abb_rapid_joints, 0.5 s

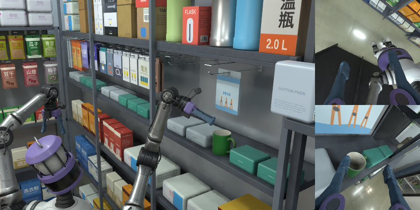R joints 120 1 21 60 -106 -99 -12, 329 -554 1656, -11 -89 -45, -97 0 24, 87. L joints 166 19 -144 61 -26 115 -158, 409 260 1508, 0 0 -100, 0 -100 0, 100. Torso joints 325. Camera -915 -602 2073, 94 21 -27, 22 -98 0
T_ROB_R: MoveAbsJ [120.5,0.8,20.9,59.7,-105.9,-98.7,-11.8], vmax, fine, tool0;
T_ROB_R: g_MoveTo 86.8;
T_ROB_L: MoveAbsJ [165.6,19.0,-143.7,61.4,-26.3,115.2,-158.2], vmax, fine, tool0;
T_ROB_L: g_MoveTo 100.0;
Set_torso [325.5];

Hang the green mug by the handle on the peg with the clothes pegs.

T_ROB_R: MoveAbsJ [124.8,-1.5,32.1,59.2,-105.9,-105.8,-2.8], vmax, fine, tool0;
T_ROB_R: g_MoveTo 100.0;
T_ROB_L: MoveAbsJ [165.6,19.1,-143.7,61.6,-26.3,115.0,-158.2], vmax, fine, tool0;
Set_torso [326.4];
